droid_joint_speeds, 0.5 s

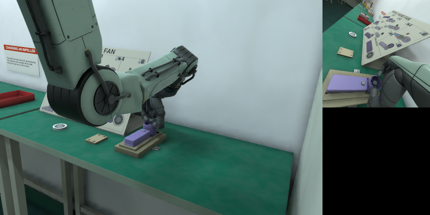R joints -1 11 90 33 -84 -63, 572 124 51, 0 0 -100, 43 91 0, 23, tips 23 27 129, 22 86 131, 8 52 90, -13 49 79. Torso joints 751. Camera -90 -336 368, 80 51 -30, 55 -83 5

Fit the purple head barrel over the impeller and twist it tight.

[-0.05, -0.13, 0.16, -0.17, 0.21, 0.44, 0.93, 0.005, 0.048, -0.018, 0.008, -0.045, -0.021, 0.000, -0.001, -0.013, 0.000, 0.000, -0.011, 0.000]
